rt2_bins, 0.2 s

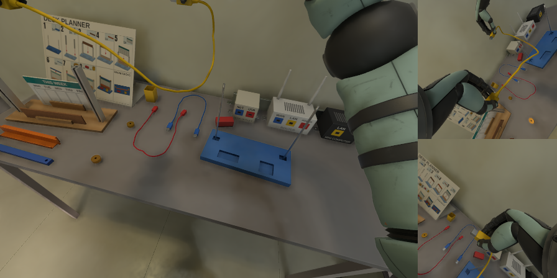R 634 -108 1191, 9 20 -97, 92 -40 0, 12, tips 12 26 104, 17 50 106, 3 52 105. L 568 140 1191, 5 5 -100, -75 67 0, 12, tips 13 -26 104, 17 -50 105, 4 -50 105. Base. Camera 218 -26 1248, 63 -25 -73, -29 -96 8

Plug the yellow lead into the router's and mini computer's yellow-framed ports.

0 128 128 128 128 128 128 254 128 128 128 128 128 128 128 128 128 127 128 128 128 128 128 255 128 128 128 128 128 128 128 128 128 132 131 123
